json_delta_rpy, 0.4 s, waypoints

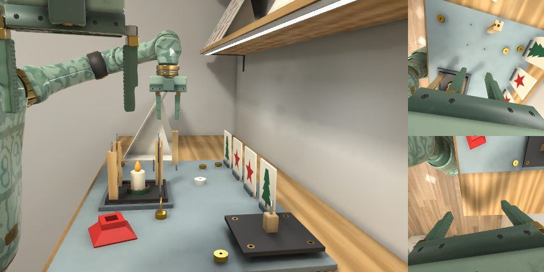R 362 -301 292, -1 1 -100, 98 18 -1, 110. L 498 318 201, 0 -1 -100, 100 0 0, 43. Base. Camera 447 -678 322, 16 97 -18, 99 -16 2

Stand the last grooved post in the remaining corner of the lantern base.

{"right": {"position": {"x": 0.2, "y": -0.2, "z": -0.1}}, "left": {"position": {"x": 30.6, "y": 110.3, "z": -46.0}, "rotation": {"roll": 0.5, "pitch": -0.1, "yaw": 0.1}}, "base": {"forward": 0.0, "left": -0.2, "turn_left": 0.0}}
